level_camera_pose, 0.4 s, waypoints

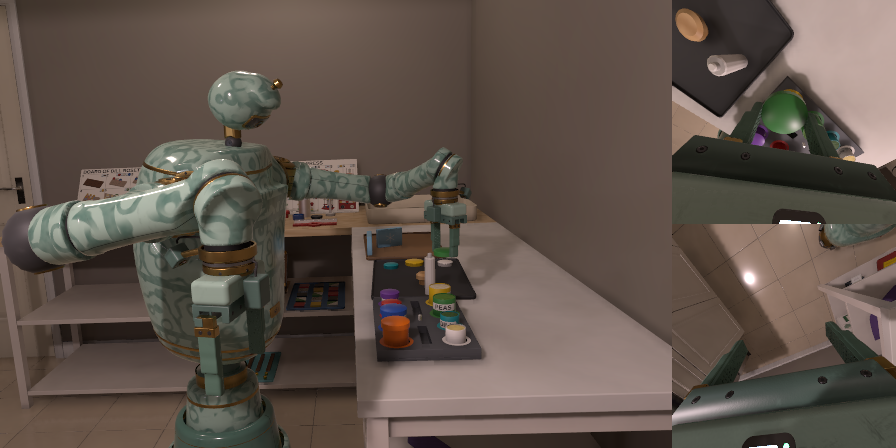R -136 298 661, 1 100 -1, 27 1 96, 110. L 259 337 1374, 0 100 1, 47 1 -88, 58. Base. Camera 490, -1 19 98, 100 4 0
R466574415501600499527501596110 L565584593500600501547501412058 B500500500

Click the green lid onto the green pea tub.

R466575415500600500527500596110 L560589571500600500547500412048
